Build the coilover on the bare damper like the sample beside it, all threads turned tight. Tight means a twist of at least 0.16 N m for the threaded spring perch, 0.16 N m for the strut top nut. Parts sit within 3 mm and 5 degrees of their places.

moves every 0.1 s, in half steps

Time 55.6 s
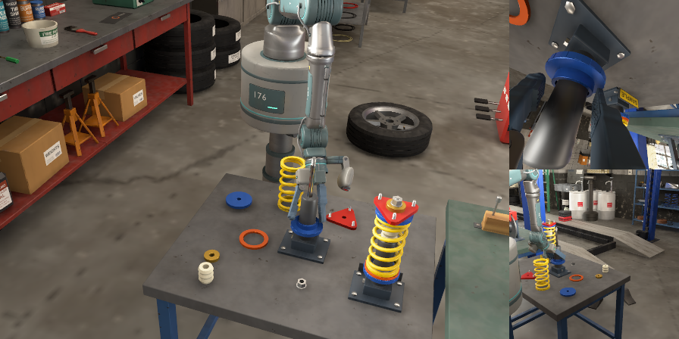C532 R552715533512573433598500517074e545574593

R502496522498424498500
R499496522498426500500
R496496520498434499500
R495496513498448499478
R492498504500472500500
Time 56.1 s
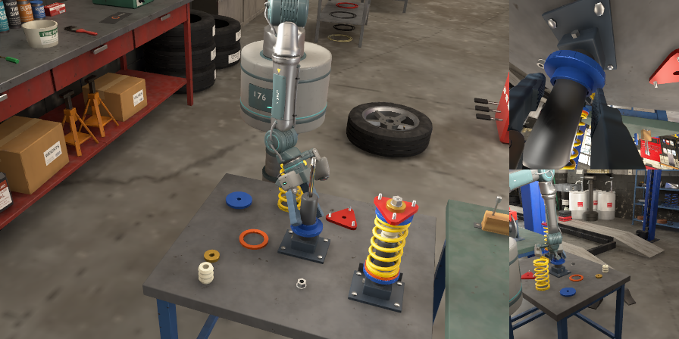C532 R552715538546573450573500568073e524575592

R491498495
hold
hold
hold
hold
R504498496499516499500
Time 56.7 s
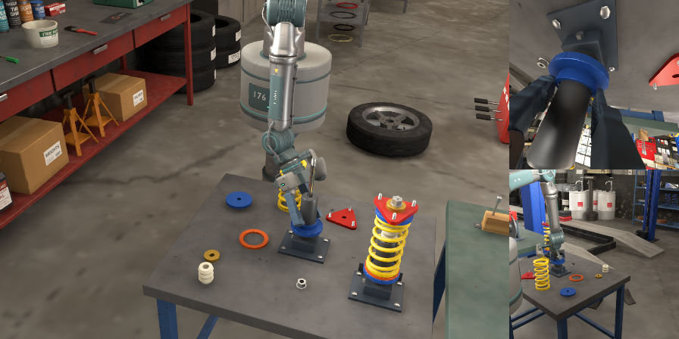C532 R551715537546573450574500568061e522575592

R505498491499534499500
R506498484500552500500
R504498481500566500500
R500498479498574499500
R495498479498576499500
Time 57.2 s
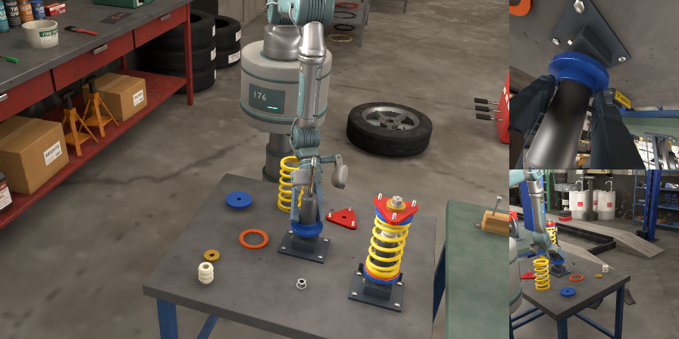C532 R551715532510573433599501516061e540574593

R492498480498574500500
R489498483498570500500
R487498485498568500500
R485498486498566500500
R484498489498566501500
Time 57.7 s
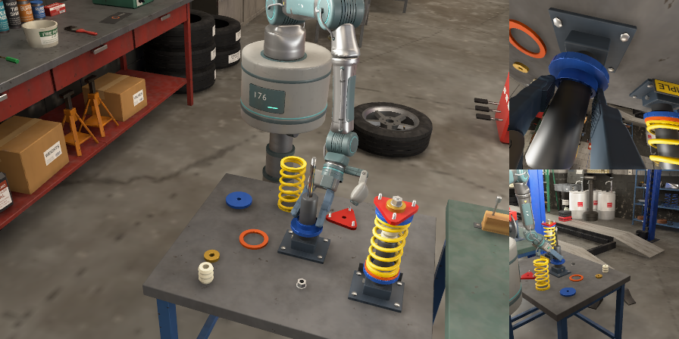C532 R548715528466574441587501451061e559577596

R482498491496566502500
R481498493497564502500
R479496497496568501500
R477498498497572500500
R482498502497562500500
